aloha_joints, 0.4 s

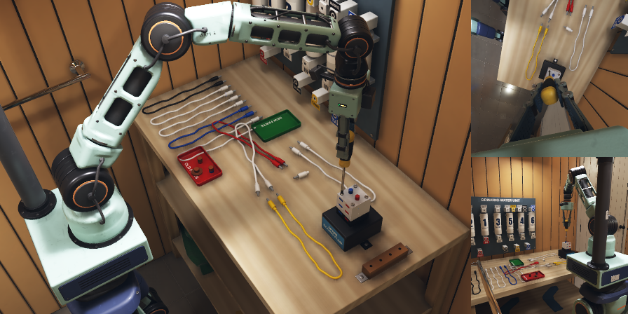R joints 2 36 -28 72 16 75 26, 575 -180 1153, 0 0 -100, 82 57 0, 28. Torso joints 444. Base. Camera -26 -881 2037, 30 65 -70, 86 -50 -9
[0.027, 0.635, -0.482, 1.259, 0.286, 1.317, 0.459, 0.20, 0.444, 0.000, 0.000, 0.000]

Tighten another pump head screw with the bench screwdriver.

[0.090, 0.733, -0.425, 1.014, 0.289, 1.445, 0.326, 0.00, 0.444, 0.000, 0.000, 0.000]
